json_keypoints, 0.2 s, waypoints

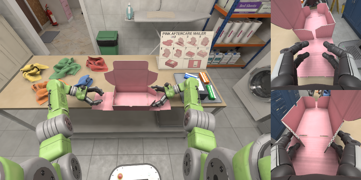R 554 -149 850, -1 88 -47, 100 1 0, 124, tips 18 -72 146, 18 68 147, -18 52 146, -18 -57 146. L 555 204 874, 2 -86 -51, -98 9 -18, 39, tips 19 27 147, 18 -27 146, -18 -27 147, -18 28 146. Base. Head -3 52. Camera 108 -4 1506, 62 -4 -78, -6 -100 0
{"right": {"points": [555.3, -255.1, 906.3, 482.5, -150.0, 849.7, 626.0, -148.5, 849.9], "thumb": [18.2, -72.0, 145.8], "index": [18.4, 67.6, 146.7], "middle": [-18.4, 52.1, 146.1], "ring": [-18.4, -56.6, 146.1]}, "left": {"points": [553.1, 307.2, 935.7, 526.5, 206.7, 869.1, 583.9, 201.5, 879.6], "thumb": [18.8, 27.5, 146.8], "index": [18.4, -27.1, 146.4], "middle": [-18.4, -27.1, 146.5], "ring": [-18.4, 27.6, 146.4]}, "base": [0.0, 0.0, 0.000], "head": [-0.056, 0.900]}

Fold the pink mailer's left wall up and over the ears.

{"right": {"points": [555.2, -254.0, 901.6, 483.5, -149.5, 844.9, 623.1, -147.0, 844.9], "thumb": [18.2, -68.9, 146.7], "index": [18.4, 66.2, 147.2], "middle": [-18.4, 52.3, 147.2], "ring": [-18.4, -53.7, 146.5]}, "left": {"points": [541.4, 321.4, 945.3, 522.2, 223.0, 873.1, 577.4, 215.6, 892.6], "thumb": [18.8, 27.8, 146.9], "index": [18.4, -27.7, 146.5], "middle": [-18.4, -27.7, 146.6], "ring": [-18.4, 28.2, 146.5]}, "base": [0.0, 0.1, 0.000]}
